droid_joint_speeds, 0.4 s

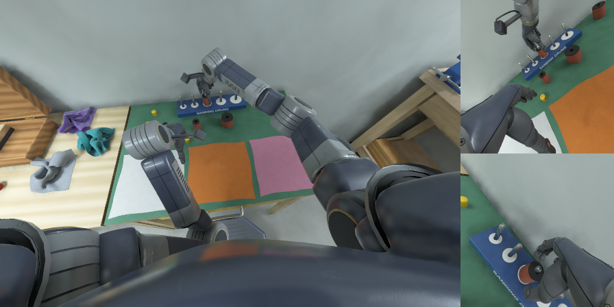R joints -1 73 -61 41 45 -59 20, 699 21 896, 0 0 -100, 94 34 0, 63, tips 15 8 124, 24 85 125, 6 86 125, -10 41 66, -21 40 59. L joints -75 34 65 127 -32 -98 -14, 411 118 925, 0 0 -100, -100 0 0, 96, tips 15 12 123, 21 -106 124, 4 -106 125, -13 -107 122, -28 -104 102. Torso joints 551. Base. Head -8 61. Camera 99 -9 1394, 48 -7 -87, -14 -99 0

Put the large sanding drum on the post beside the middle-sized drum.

[0.08, 0.17, 0.06, 0.14, 0.06, -0.24, 0.00, 0.29, 0.000, 0.000, 0.000, 0.000, 0.000, 0.000, 0.000, 0.000, 0.000, 0.000, 0.000, 0.000, 0.001, -0.003, 0.004, 0.00, 0.00, 0.00, 0.00, 0.00, 0.00, 0.00, 0.00, 0.000, 0.000, 0.000, 0.000, 0.000, 0.000, 0.000, 0.000, 0.000, 0.000, 0.000, 0.000, 0.000, 0.000, 0.000, -0.001, 0.000, 0.000, 0.000, 0.00, 0.00]
